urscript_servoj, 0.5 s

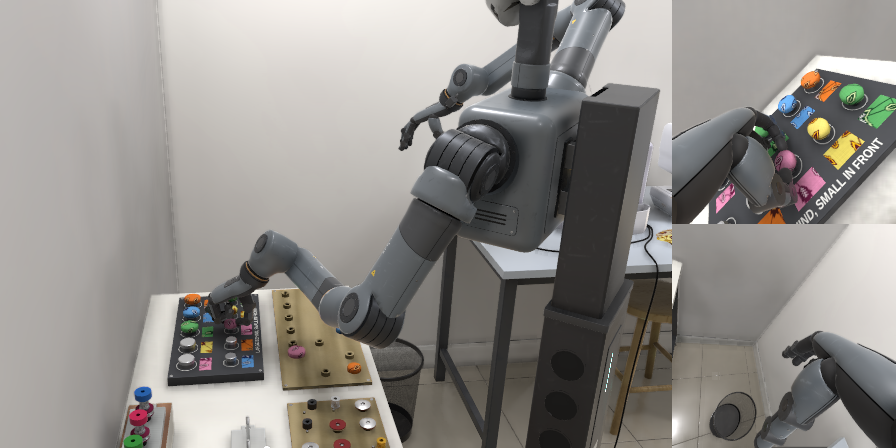R joints 18 140 -52 123 -34 14 155, 443 -414 307, 0 0 -100, 100 0 0, 96, tips 17 -13 122, 29 106 123, 6 107 125, -18 107 121. L joints 14 28 -35 91 -4 -72 71, 581 228 27, 0 0 -100, -88 -48 0, 12, tips 17 -27 108, 26 -65 109, 6 -45 63, -14 -43 56. Torso joints 690. Base. Camera -336 1243 818, 50 -78 -37, -84 -54 2
servoj([0.3214, 2.4384, -0.9091, 2.1382, -0.5869, 0.2435, 2.7139]) # right
rq_move(0) # right
set_thumb([0.017, -0.013, 0.122]) # right
set_index([0.029, 0.106, 0.123]) # right
set_middle([0.006, 0.107, 0.125]) # right
set_ring([-0.018, 0.107, 0.121]) # right
servoj([0.2393, 0.4819, -0.6193, 1.5875, -0.0763, -1.2499, 1.2385]) # left
rq_move(223) # left
set_thumb([0.017, -0.027, 0.108]) # left
set_index([0.026, -0.065, 0.109]) # left
set_middle([0.006, -0.045, 0.063]) # left
set_ring([-0.014, -0.043, 0.056]) # left
set_torso([0.690])
set_base([0.000, 0.000, 0.0000])

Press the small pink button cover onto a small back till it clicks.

servoj([0.3192, 2.4364, -0.9091, 2.1381, -0.5881, 0.2410, 2.7139]) # right
servoj([0.2463, 0.4610, -0.6357, 1.5009, -0.0921, -1.1851, 1.2589]) # left
rq_move(255) # left
set_thumb([0.021, -0.054, 0.094]) # left
set_index([0.024, -0.041, 0.094]) # left
set_middle([0.006, -0.046, 0.063]) # left
set_torso([0.689])
